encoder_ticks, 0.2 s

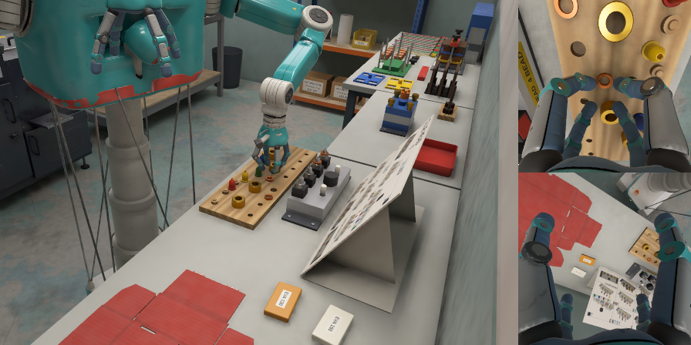R joints 96 60 -63 103 110 -103 -22, 416 -199 1242, 0 0 -100, 0 100 0, 126, tips 0 -73 123, 72 0 123, 0 72 123, -72 0 123. L joints 59 55 -87 114 -115 68 -43, 356 229 861, 0 0 -100, -48 -88 0, 31, tips 0 22 123, 22 0 123, 0 -22 123, -22 0 123. Torso joints 547. Base. Camera 1009 -571 1434, -57 65 -50, 73 68 6
3143,2726,1335,3224,3302,873,1799,126,0,-73,123,72,0,123,0,72,123,-72,0,123,2720,2668,1054,3342,736,2824,1564,31,0,22,123,22,0,123,0,-22,123,-22,0,123,547,0,0,2048

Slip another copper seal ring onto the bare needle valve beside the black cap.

3143,2726,1335,3224,3302,873,1800,126,0,-73,123,72,0,123,0,72,123,-72,0,123,2698,2647,1043,3310,710,2808,1561,32,0,23,123,22,0,124,0,-23,123,-22,0,123,547,0,0,2048
